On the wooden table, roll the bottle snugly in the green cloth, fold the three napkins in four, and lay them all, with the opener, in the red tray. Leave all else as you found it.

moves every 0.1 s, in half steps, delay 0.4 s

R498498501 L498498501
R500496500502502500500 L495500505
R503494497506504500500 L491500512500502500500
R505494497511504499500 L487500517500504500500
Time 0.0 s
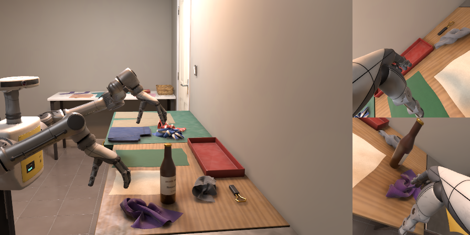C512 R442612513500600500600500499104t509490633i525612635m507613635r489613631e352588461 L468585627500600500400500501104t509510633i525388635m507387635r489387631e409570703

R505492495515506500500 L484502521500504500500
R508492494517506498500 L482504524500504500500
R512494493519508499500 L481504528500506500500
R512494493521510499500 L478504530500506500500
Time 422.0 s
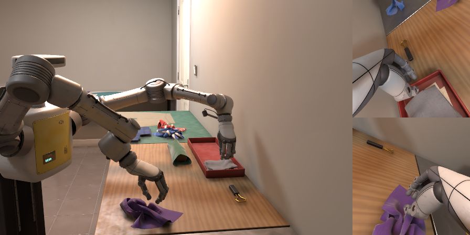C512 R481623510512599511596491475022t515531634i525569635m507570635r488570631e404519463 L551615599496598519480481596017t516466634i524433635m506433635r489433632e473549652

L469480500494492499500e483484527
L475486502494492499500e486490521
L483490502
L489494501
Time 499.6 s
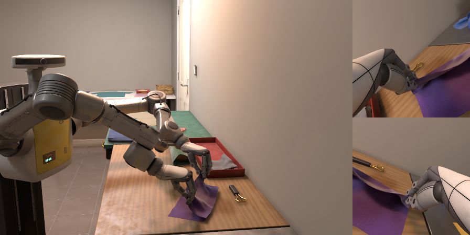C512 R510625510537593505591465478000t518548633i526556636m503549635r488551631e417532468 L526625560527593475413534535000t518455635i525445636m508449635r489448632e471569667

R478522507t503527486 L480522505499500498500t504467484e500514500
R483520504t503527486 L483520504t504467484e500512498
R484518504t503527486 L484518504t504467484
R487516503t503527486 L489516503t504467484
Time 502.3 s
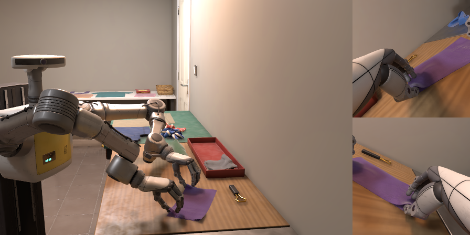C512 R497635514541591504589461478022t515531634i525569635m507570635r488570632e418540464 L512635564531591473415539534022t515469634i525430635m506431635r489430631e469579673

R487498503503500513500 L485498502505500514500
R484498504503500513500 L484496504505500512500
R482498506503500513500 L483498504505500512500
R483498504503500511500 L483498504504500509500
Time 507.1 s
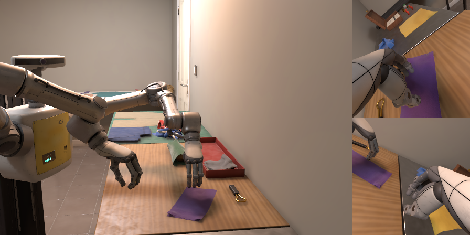C512 R461603492516599501594485471022t515532634i525569635m507570635r488570632e373513449 L513622541499600500491500600059t512487634i525411635m506411635r489411631e475553645

R486488488496500501500e485504494 L503514488500526500500
R488488491496500501500 L504514491498522500500
R487490493 L502514492498518500500
R489490495498502500500 L501514496500514500500
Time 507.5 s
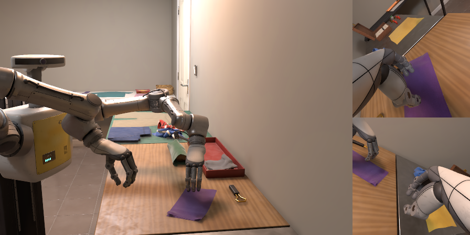C512 R458600489517599498594484470022t515532634i525569635m507570635r488570632e368515445 L514624538500600499512501599059t512487634i525411635m506411635r489411631e477561640

R491492496 L500514498500508500500
R494494499 L500514498500504500500
R494494499 L498514501
R494494499 L497512503
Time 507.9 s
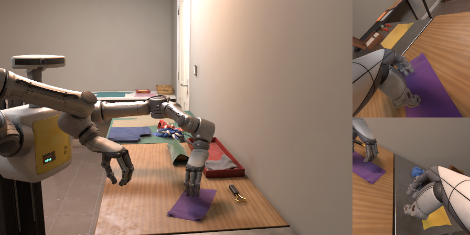C512 R455598486516599496594483470022t515532634i525569635m507570635r488570632e363516444 L515628535500600498528502596059t512487634i525411635m506411635r489411631e479567633

R494494499 L499512504
L500512502
R496496501 L498510500e500506492
L498508501e500500494
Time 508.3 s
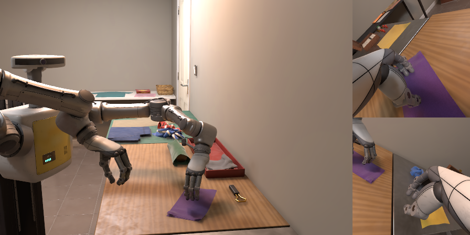C512 R454597485516599495594483470022t515532634i525569635m507570635r488570632e361516443 L515632535499600499531501595059t512487634i525411635m506411635r489411631e479570631

R496496501 L498506501
L500508502
L500508502
L498506501
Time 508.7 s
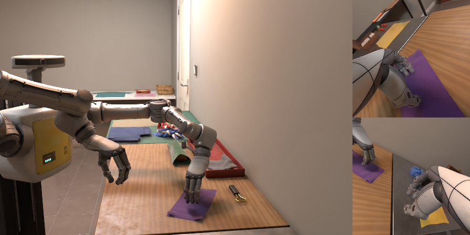C512 R454597485516599495594483470022t515532634i525569635m507570635r488570632e360517443 L515634535499600499531501595059t512487634i525411635m506411635r489411631e479571631

L497504503
L497504503
L500502502
hold
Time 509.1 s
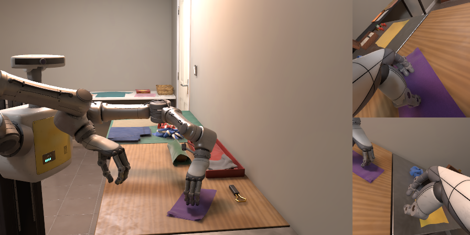C512 R453596485516599495594483470022t515532634i525569635m507570635r488570632e360517443 L515636535500600499531501595059t512487634i525411635m506411635r489411631e479572631

L498500501
hold
hold
hold
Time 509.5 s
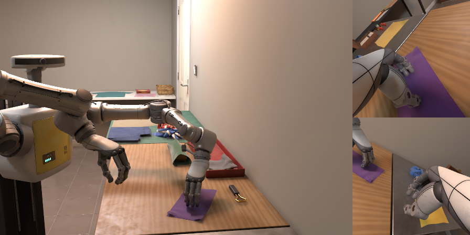C512 R453596485516599495594483470022t515532634i525569635m507570635r488570632e360517443 L515637535500600499531501595059t512487634i525411635m506411635r489411631e479573631

R498496501
hold
L499496504
hold
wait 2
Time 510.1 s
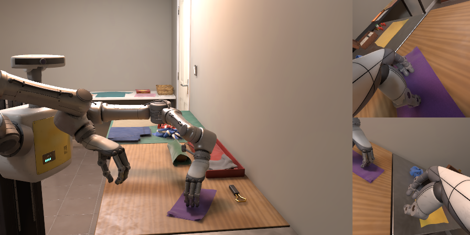C512 R453596485516599495594483470022t515532634i525569635m507570635r488570632e359517443 L515638535500600499531501595059t512487634i525411635m506411635r489411631e479573631

L498500501
L498502501
L498504501
L500504502
L499506504
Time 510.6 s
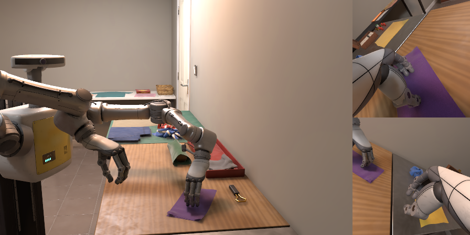C512 R453596485516599495594483470022t515532634i525569635m507570635r488570632e359517443 L515637535500600499531501595059t512487634i525411635m506411635r489411631e479573631

hold
hold
L498506501t500501500
hold
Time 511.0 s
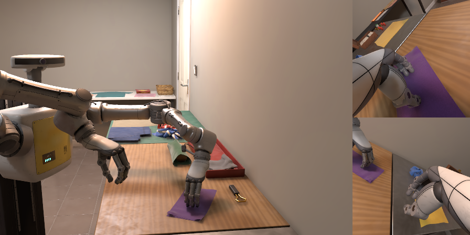C512 R453596485516599495594483470022t515532634i525569635m507570635r488570632e359517443 L515638535500600499531501595060t512487634i525411635m506411635r489411631e479573631

Lm500500501
hold
Lt501496500i500504500m500503500r500503500
Lt501495500i500505500m500505500r500505500
Li500505500r500505500
Lt501495500i500505500m500505500r500505500
Lt501495500i500505500m500505500r500505500
Li500505500m500505500r500505500
L497508503t501495500i500505500m500505500r500505500
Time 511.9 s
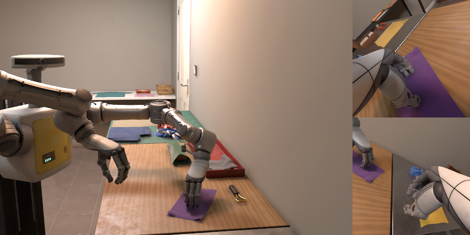C512 R453596485516599495594483470022t515532634i525569635m507570635r488570632e359517443 L515638535500600499531501595057t512487634i525414635m506414635r489413631e479573631

Li500505500m500505500r500505500
Lt501495500i500505500m500505500r500505500
Lt501495500i500505500m500505500r500505500
L500508502t501495500i500505500m500505500r500505500
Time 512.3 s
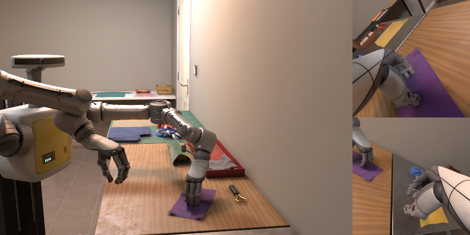C512 R453596485516599495594483470022t515532634i525569635m507570635r488570632e359517443 L515638535500600499530501595049t513484634i525419635m506420635r489420632e479573631

Lt501495500i500505500m500505500r500505500
L497506503t501495500i500506500m500505500r500505500
Lt501495500i500506500m500505500r500506500
L499508504t501495500i500506500m500505500r500506500
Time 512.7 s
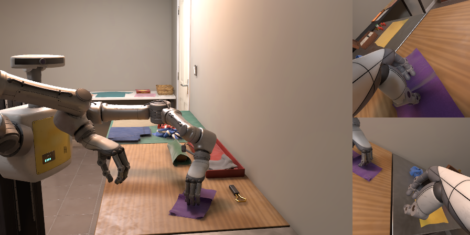C512 R453596485516599495594483470022t515532634i525569635m507570635r488570632e359517443 L515638535500600499530501595040t513481634i525423636m506426635r489426632e479573631

Lt501494500i499506500m500505500r500506500
Lt501494500i499507499m500505500r500506500
L497506503t501494500i500507499m500505500r500506500
Lt501494500i500507500m500505500r500506500
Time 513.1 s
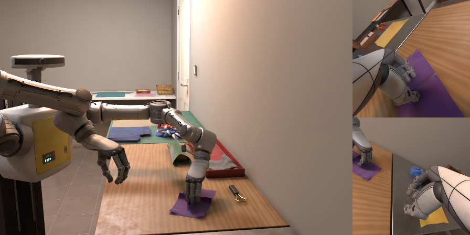C512 R453596485516599495594483470022t515532634i525569635m507570635r488570632e359517443 L515638535500600499530501595030t514477634i525429636m506432635r489433632e479573631

L498506501t501493500i500505500m500505500r500506500
Lt501493500i500506500m500505500r500506500
Lt501493500i500507500m500505500
Lt501492500i500507500m500505500
